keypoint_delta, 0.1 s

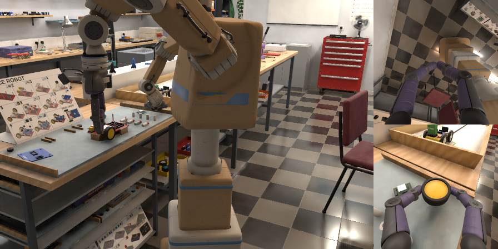R -158 533 1885, -5 46 89, 100 0 5, 52, tips 0 -34 145, 0 35 146. L -211 289 825, 0 100 0, -7 0 100, 0, tips 0 9 146, 0 -4 146. Base. Camera 588, 0 32 95, 100 -2 0

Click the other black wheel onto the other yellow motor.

R500464500516500502486500500t500537485i500448474 L500500500500500504500500495t500498499i500504498 B500500500
